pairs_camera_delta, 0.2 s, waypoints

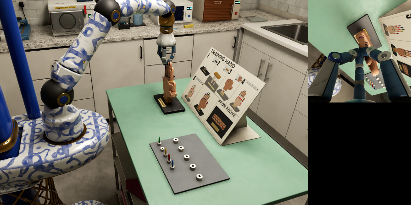R 55 -196 1303, -1 86 52, 73 36 -58, 0, tips 0 -5 146, 8 4 146, -4 2 146. Base. Camera 715, 1 -86 -52

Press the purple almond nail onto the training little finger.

position x=+0 y=-1 z=+0 rotation rx=+0.0 ry=+0.0 rz=-0.1 thumb thumb_x=+0 thumb_y=+8 thumb_z=-4 index index_x=-13 index_y=-8 index_z=-8 middle middle_x=+13 middle_y=-6 middle_z=-8 | base forward=+0 left=+0 turn_left=+0.0
